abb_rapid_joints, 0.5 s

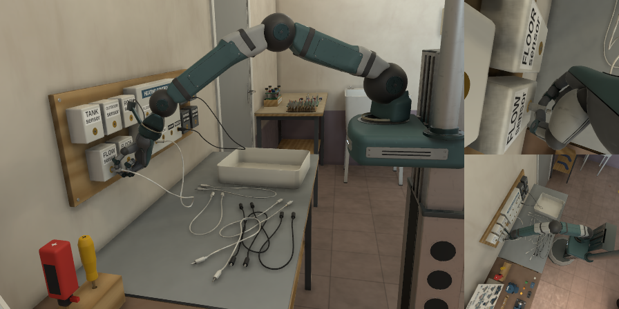R joints -22 57 66 25 141, 773 296 245, 62 65 -44, -2 -55 -84, 0, tips 17 36 106, 18 56 108, 7 45 63. Torso joints 757. Base. Camera 173 1135 566, 28 -92 -28, -96 -28 -5
MoveAbsJ [-21.7,57.3,66.4,25.2,141.0], vmax, fine, tool0;
g_MoveTo 0.0;
Set_thumb [16.8,36.0,105.6];
Set_index [18.4,56.5,108.4];
Set_middle [6.8,44.5,63.2];
Set_torso [756.9];
Set_base [0.0,0.0,0.0];

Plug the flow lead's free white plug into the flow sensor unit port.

MoveAbsJ [-21.6,50.2,77.1,21.5,140.7], vmax, fine, tool0;
g_MoveTo 8.6;
Set_thumb [16.9,28.1,106.5];
Set_index [17.7,64.8,108.0];
Set_middle [6.8,44.1,65.2];
Set_base [0.5,0.0,-0.1];
